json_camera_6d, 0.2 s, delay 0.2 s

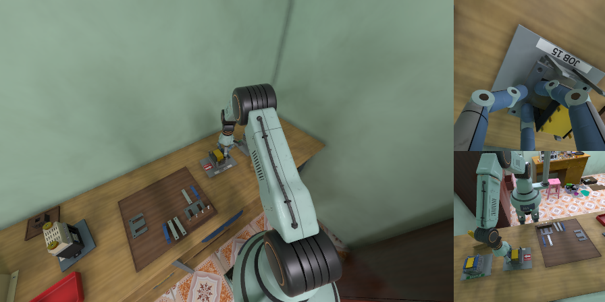R -9 7 932, -8 71 70, -88 28 -39, 20, tips 0 -12 145, 16 8 147, -23 9 147. Base. Camera 768, 0 -68 -73
{"arm": {"position": [-0.009, 0.007, 0.932], "rotation": [0.476, 0.642, -0.601, -0.876, 0.285, -0.389], "gripper": 0.020, "thumb": [0.000, -0.012, 0.145], "index": [0.016, 0.008, 0.147], "middle": [-0.023, 0.009, 0.147]}, "base": [0.000, 0.000, 0.000]}

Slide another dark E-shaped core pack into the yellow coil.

{"arm": {"position": [-0.010, 0.008, 0.932], "rotation": [0.475, 0.643, -0.601, -0.876, 0.282, -0.391], "gripper": 0.025, "thumb": [0.000, -0.025, 0.146], "index": [0.021, 0.012, 0.146], "middle": [-0.021, 0.012, 0.146]}, "base": [0.000, 0.000, 0.000]}
